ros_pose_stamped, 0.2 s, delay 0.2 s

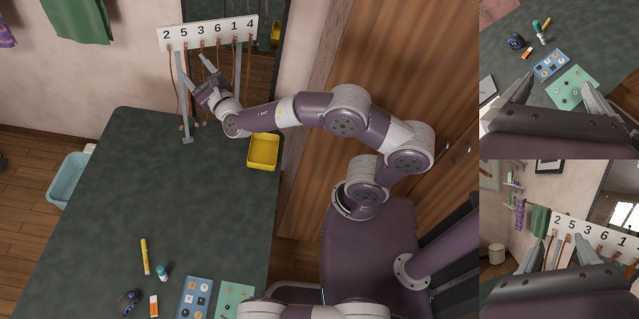R 540 -446 511, 63 -77 9, -72 -54 44, 60. L 351 95 132, 64 -43 -64, -73 -61 -32, 94. Camera 377 301 1181, 1 -56 -83, -100 -9 4
right_pose: {position: {x: 0.5399, y: -0.4456, z: 0.5115}, orientation: {x: 0.658, y: -0.143, z: 0.580, w: 0.459}}
right_gripper: {position: 0.0598}
left_pose: {position: {x: 0.3512, y: 0.0949, z: 0.1322}, orientation: {x: 0.789, y: -0.442, z: 0.424, w: 0.038}}
left_gripper: {position: 0.0940}

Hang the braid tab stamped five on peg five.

finished: true
